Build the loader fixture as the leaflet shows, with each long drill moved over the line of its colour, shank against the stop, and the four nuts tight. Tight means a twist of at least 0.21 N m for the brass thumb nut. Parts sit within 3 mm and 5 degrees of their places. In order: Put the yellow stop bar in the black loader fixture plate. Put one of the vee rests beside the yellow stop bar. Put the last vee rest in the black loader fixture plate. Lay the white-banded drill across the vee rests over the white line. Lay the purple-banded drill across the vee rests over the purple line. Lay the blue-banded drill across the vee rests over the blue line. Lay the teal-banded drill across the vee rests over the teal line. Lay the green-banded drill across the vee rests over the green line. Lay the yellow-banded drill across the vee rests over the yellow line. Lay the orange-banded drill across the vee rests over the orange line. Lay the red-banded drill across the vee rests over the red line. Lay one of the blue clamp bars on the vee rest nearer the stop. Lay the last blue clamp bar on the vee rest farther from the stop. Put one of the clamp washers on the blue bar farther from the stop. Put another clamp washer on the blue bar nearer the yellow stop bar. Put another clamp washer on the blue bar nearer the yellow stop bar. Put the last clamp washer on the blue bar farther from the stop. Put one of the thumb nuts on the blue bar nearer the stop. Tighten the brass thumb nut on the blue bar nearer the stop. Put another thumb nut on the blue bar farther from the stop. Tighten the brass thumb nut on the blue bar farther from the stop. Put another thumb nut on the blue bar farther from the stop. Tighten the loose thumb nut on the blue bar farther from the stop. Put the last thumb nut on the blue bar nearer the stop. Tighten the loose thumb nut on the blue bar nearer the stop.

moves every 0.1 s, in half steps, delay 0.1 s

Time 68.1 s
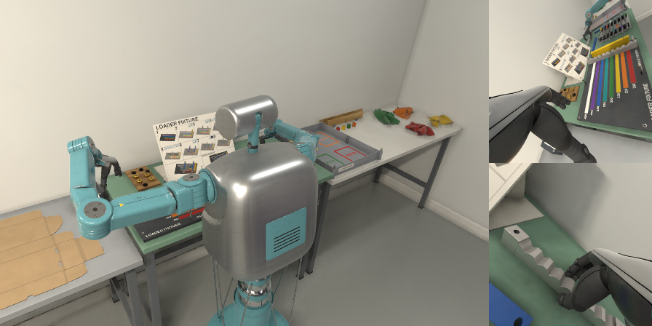C530 R532735703500600500443500582026t515526624i524566626m507568625e584679622 L380682526500600500482500402096t515512623i521394624m504394625e401656441

Rt500504500i500501500m500496500
Rt500504500i500501500m500495500
R500500500499500498500t500504500m500495500
Rt501507498i499494499m500497499
Rt501516494i499489497m499493496
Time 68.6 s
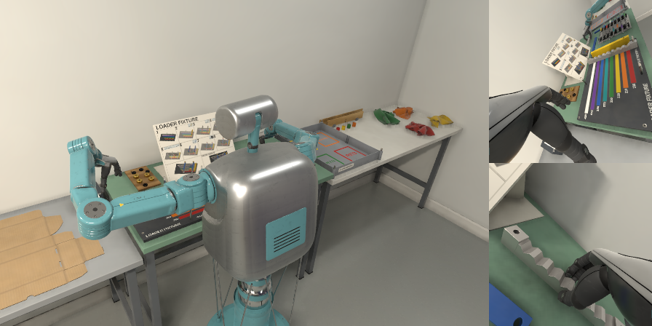C530 R532735703500600500443500582020t515530625i524565626m507564626e584678623 L380682526500600500482500402096t515512623i521394624m504394625e401656441

Rt502523491i498486496m499489494
hold
Rt502523492i498487496
R500488500m499489496
R502466499
R500432500
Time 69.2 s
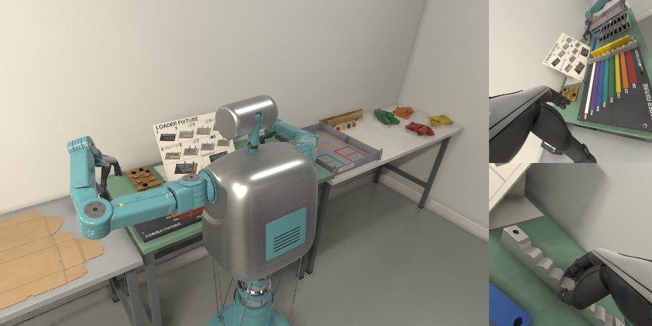C530 R532734702501600499443501582016t515531624i524563625m506563625e584678623 L380682526500600500482500402096t515512623i521394624m504394625e401656441

R500400500
R497382500e508452506
R499380498e504450507
R492386488500496500500e503460503
R478396471500490500500e503468500
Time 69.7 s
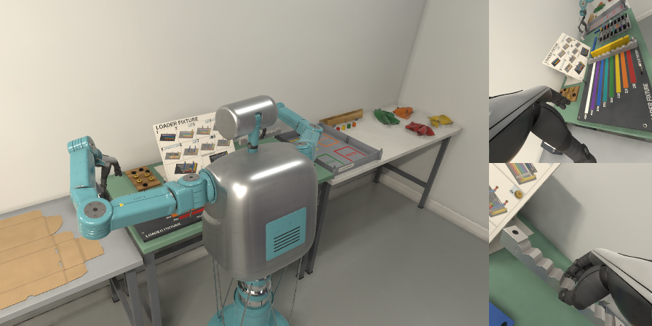C530 R532708702501600500443500582016t515531624i524562625m506563625e586669624 L380682526500600500482500402096t515512623i521394624m504394625e401657441

R461418449500484500500e509476498
R447452427500476500500e515488495
R438478413498472501500e515498495
R433492407498470501500e512502495
R433498407500468500500e504504499
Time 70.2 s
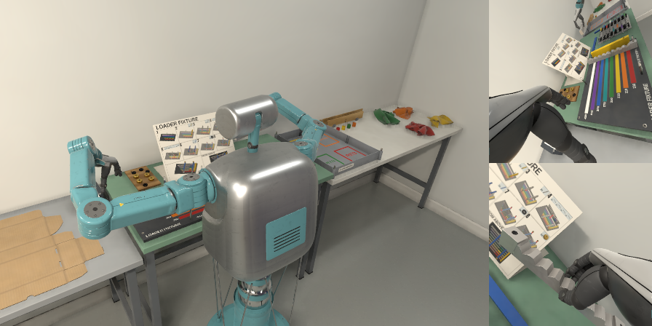C530 R520694686500600500429500570016t515531624i524562625m506563625e589664623 L381682526500600500482500402096t515512623i521394624m504394625e401656441

R433498407498468501500e500504500
R433498407497468500500e490504504
R433496407498470501500e484502506
R430496407498470501500e480502507
R431498409500470500500
